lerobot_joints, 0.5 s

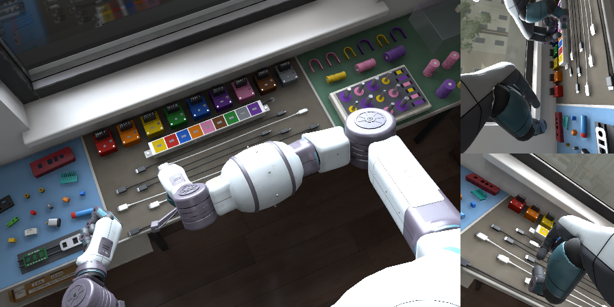R joints 68 17 -88 112 22 -93 92, 530 160 110, 0 5 -100, 100 1 0, 5, tips 24 40 133, 26 76 135, 8 54 93. L joints -22 73 2 134 -2 -33 15, 515 382 188, 66 37 -66, -60 78 -16, 13, tips 21 -35 153, 23 -81 155, 8 -54 93. Torso joints 557. Base. Camera 148 151 1299, 34 -14 -93, -39 -92 0
{"right_j1.pos": 67.6, "right_j2.pos": 16.9, "right_j3.pos": -88.4, "right_j4.pos": 111.9, "right_j5.pos": 21.8, "right_j6.pos": -92.5, "right_j7.pos": 91.8, "right_grip.pos": 4, "right_thumb_x.pos": 24.1, "right_thumb_y.pos": 39.9, "right_thumb_z.pos": 133.2, "right_index_x.pos": 26.4, "right_index_y.pos": 75.7, "right_index_z.pos": 135.3, "right_middle_x.pos": 8.2, "right_middle_y.pos": 54.4, "right_middle_z.pos": 93.2, "left_j1.pos": -22.4, "left_j2.pos": 73.0, "left_j3.pos": 2.0, "left_j4.pos": 134.5, "left_j5.pos": -1.5, "left_j6.pos": -33.0, "left_j7.pos": 14.5, "left_grip.pos": 11, "left_thumb_x.pos": 21.3, "left_thumb_y.pos": -34.6, "left_thumb_z.pos": 152.9, "left_index_x.pos": 23.3, "left_index_y.pos": -81.3, "left_index_z.pos": 154.6, "left_middle_x.pos": 8.4, "left_middle_y.pos": -54.4, "left_middle_z.pos": 92.9, "t1.pos": 557.2, "forward.pos": 0.0, "left.pos": 0.0, "turn_left.pos": 0.0}

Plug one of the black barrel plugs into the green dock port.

{"right_j1.pos": 62.6, "right_j2.pos": 14.8, "right_j3.pos": -92.3, "right_j4.pos": 106.5, "right_j5.pos": 15.3, "right_j6.pos": -88.1, "right_j7.pos": 94.1, "right_grip.pos": 4, "right_thumb_x.pos": 23.9, "right_thumb_y.pos": 40.2, "right_thumb_z.pos": 133.5, "right_index_x.pos": 25.8, "right_index_y.pos": 76.1, "right_index_z.pos": 135.6, "right_middle_x.pos": 8.1, "right_middle_y.pos": 54.6, "right_middle_z.pos": 93.6, "left_j1.pos": -22.4, "left_j2.pos": 73.1, "left_j3.pos": 2.2, "left_j4.pos": 134.5, "left_j5.pos": -1.5, "left_j6.pos": -33.0, "left_j7.pos": 14.6, "left_grip.pos": 11, "left_thumb_x.pos": 21.7, "left_thumb_y.pos": -34.6, "left_thumb_z.pos": 153.0, "left_index_x.pos": 23.3, "left_index_y.pos": -81.2, "left_index_z.pos": 154.0, "left_middle_x.pos": 8.8, "left_middle_y.pos": -54.5, "left_middle_z.pos": 92.5, "t1.pos": 556.9, "forward.pos": -0.1, "left.pos": -0.2, "turn_left.pos": 0.0}
